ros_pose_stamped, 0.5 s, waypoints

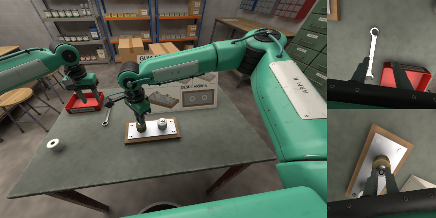R 484 43 92, 0 0 -100, 81 58 0, 16. L 602 261 130, 0 0 -100, 1 100 0, 50. Base. Camera 137 -10 492, 70 -10 -70, -13 -99 0
right_pose: {position: {x: 0.4838, y: 0.0431, z: 0.0924}, orientation: {x: 0.456, y: 0.890, z: -0.002, w: 0.000}}
right_gripper: {position: 0.0161}
left_pose: {position: {x: 0.6019, y: 0.2608, z: 0.1298}, orientation: {x: 0.003, y: 1.000, z: -0.002, w: 0.002}}
left_gripper: {position: 0.0497}
base: {forward: 0.0000, left: 0.0000, turn_left: 0.000}

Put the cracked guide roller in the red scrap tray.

right_pose: {position: {x: 0.4836, y: 0.0452, z: 0.0946}, orientation: {x: -0.023, y: 1.000, z: 0.003, w: 0.001}}
right_gripper: {position: 0.0001}
left_pose: {position: {x: 0.6018, y: 0.2613, z: 0.1299}, orientation: {x: 0.003, y: 1.000, z: -0.003, w: 0.002}}
base: {forward: -0.0001, left: 0.0000, turn_left: 0.000}
